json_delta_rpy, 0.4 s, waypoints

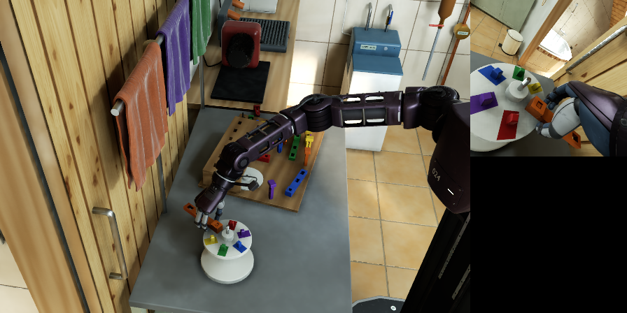R 664 -178 117, 3 -3 -100, 86 52 1, 33, tips 12 17 104, 20 62 106, 5 62 105, -9 34 55, -18 33 49. Base. Camera 819 679 1093, -19 -74 -65, -97 23 2

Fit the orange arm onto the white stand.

{"arm": {"position": {"x": 0.2, "y": 0.2, "z": 22.9}, "grip": 0.42, "thumb": {"thumb_x": 0.1, "thumb_y": -0.6, "thumb_z": 0.0}, "index": {"index_x": -0.7, "index_y": 0.0, "index_z": -0.6}, "middle": {"middle_x": -0.9, "middle_y": -0.2, "middle_z": 0.0}, "ring": {"ring_x": -0.2, "ring_y": 0.0, "ring_z": -0.8}, "little": {"little_x": 0.1, "little_y": 0.0, "little_z": 0.2}}}
